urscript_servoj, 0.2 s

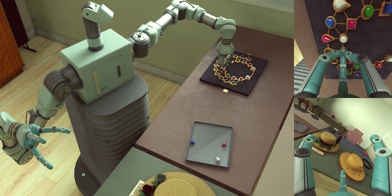R joints -6 38 74 143 -106 95 -127, 313 -385 293, 90 43 -7, 43 -90 5, 142, tips 0 -82 147, 71 41 147, -71 41 147. L joints 81 111 -92 94 -116 95 5, 193 679 43, 1 0 -100, 63 77 1, 1, tips 0 8 147, 8 -5 148, -8 -4 147. Torso joints 247. Base. Camera 1154 -557 1222, -60 43 -68, 62 78 -6
servoj([-0.1016, 0.6648, 1.2956, 2.4925, -1.8435, 1.6590, -2.2094]) # right
rq_move(0) # right
set_thumb([0.000, -0.082, 0.147]) # right
set_index([0.071, 0.041, 0.147]) # right
set_middle([-0.071, 0.041, 0.147]) # right
servoj([1.4169, 1.9335, -1.6040, 1.6356, -2.0280, 1.6575, 0.0811]) # left
rq_move(253) # left
set_thumb([0.000, 0.008, 0.147]) # left
set_index([0.008, -0.005, 0.148]) # left
set_middle([-0.008, -0.004, 0.147]) # left
set_torso([0.247])
set_base([0.000, 0.000, 0.0000])

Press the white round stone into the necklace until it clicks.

servoj([-0.0987, 0.6686, 1.2914, 2.4978, -1.8474, 1.6574, -2.2003]) # right
servoj([1.4278, 1.9192, -1.6624, 1.6200, -2.0064, 1.6035, 0.0950]) # left
rq_move(255) # left
set_thumb([0.000, 0.001, 0.143]) # left
set_index([-0.002, 0.001, 0.142]) # left
set_middle([0.000, -0.001, 0.143]) # left
set_base([0.000, 0.000, -0.0003])
